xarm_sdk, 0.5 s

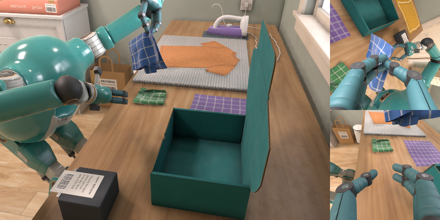R 457 -99 914, 0 84 -54, 98 10 17, 30, tips 0 -24 145, 12 23 146, -12 23 146. L 485 92 1092, 22 -65 -72, -35 -75 57, 0, tips 0 5 144, 12 -3 146, -12 -4 147. Base. Camera 953 -783 1382, -36 77 -53, 91 42 0
right.set_servo_cartesian([456.9, -98.7, 914.4, 162.4, -55.8, 110.8])
right.set_gripper_position(204)
right.move_thumb(0.0, -24.1, 145.4)
right.move_index(11.5, 22.9, 146.3)
right.move_middle(-11.5, 23.5, 146.4)
left.set_servo_cartesian([485.4, 91.5, 1092.3, 141.8, -23.3, -7.8])
left.set_gripper_position(0)
left.move_thumb(0.0, 4.7, 144.0)
left.move_index(11.5, -2.8, 146.1)
left.move_middle(-11.5, -4.2, 147.0)
base.move(0.0, 0.0, 0.0)

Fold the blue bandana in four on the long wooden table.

right.set_servo_cartesian([477.7, -58.3, 916.8, 171.3, -71.5, 91.9])
right.move_thumb(0.0, -23.9, 145.1)
right.move_index(11.5, 23.5, 146.0)
right.move_middle(-11.5, 23.1, 146.3)
left.set_servo_cartesian([488.6, 101.3, 1147.4, 141.0, -29.4, -10.9])
left.move_thumb(0.0, -22.7, 125.6)
left.move_index(11.5, 18.5, 133.8)
left.move_middle(-11.5, 21.1, 132.2)
